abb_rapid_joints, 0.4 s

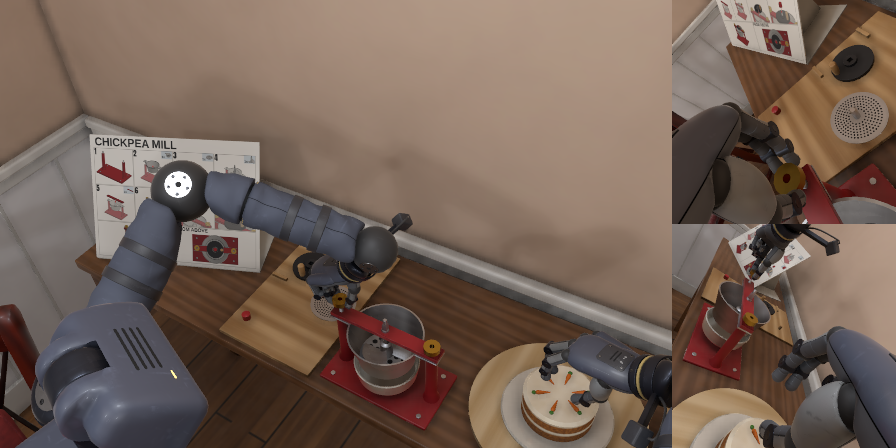R joints 92 53 -80 66 140 -82 -72, 584 -263 228, 3 34 -94, 7 94 34, 36, tips 15 21 124, 24 73 126, 6 72 125, -10 40 66, -21 39 60. L joints 123 14 -124 90 109 -103 156, 519 149 180, 0 0 -100, 9 -100 0, 20, tips 15 -28 124, 24 -62 126, 5 -64 125, -11 -43 56, -22 -42 51. Torso joints 568. Camera -11 -473 1096, 49 56 -67, 70 -71 -9
T_ROB_R: MoveAbsJ [91.9,52.9,-80.2,66.1,140.4,-81.7,-71.5], vmax, fine, tool0;
T_ROB_R: g_MoveTo 36.0;
T_ROB_R: Set_thumb [15.2,21.3,124.1];
T_ROB_R: Set_index [23.6,72.6,125.6];
T_ROB_R: Set_middle [6.2,72.0,125.0];
T_ROB_R: Set_ring [-10.2,39.9,66.0];
T_ROB_R: Set_little [-21.2,39.0,59.5];
T_ROB_L: MoveAbsJ [122.7,14.0,-123.6,89.7,108.7,-102.8,155.8], vmax, fine, tool0;
T_ROB_L: g_MoveTo 20.2;
T_ROB_L: Set_thumb [15.1,-27.7,124.1];
T_ROB_L: Set_index [24.2,-61.8,125.5];
T_ROB_L: Set_middle [5.5,-64.0,124.9];
T_ROB_L: Set_ring [-10.5,-42.5,55.6];
T_ROB_L: Set_little [-22.0,-41.6,50.6];
Set_torso [568.4];

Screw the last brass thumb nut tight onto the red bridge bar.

T_ROB_R: MoveAbsJ [91.9,53.0,-80.2,66.1,140.4,-81.7,-71.5], vmax, fine, tool0;
T_ROB_R: Set_thumb [15.4,21.4,124.1];
T_ROB_R: Set_index [23.2,73.3,125.8];
T_ROB_R: Set_middle [5.5,72.4,125.0];
T_ROB_R: Set_ring [-10.2,39.8,65.8];
T_ROB_R: Set_little [-20.9,38.9,59.6];
T_ROB_L: MoveAbsJ [121.7,14.1,-123.9,90.2,108.1,-101.9,156.6], vmax, fine, tool0;
T_ROB_L: g_MoveTo 5.7;
T_ROB_L: Set_thumb [17.0,-48.0,117.4];
T_ROB_L: Set_index [21.7,-51.5,121.5];
T_ROB_L: Set_middle [6.5,-54.0,121.9];
T_ROB_L: Set_ring [-10.8,-42.8,55.3];
T_ROB_L: Set_little [-21.5,-41.6,50.6];
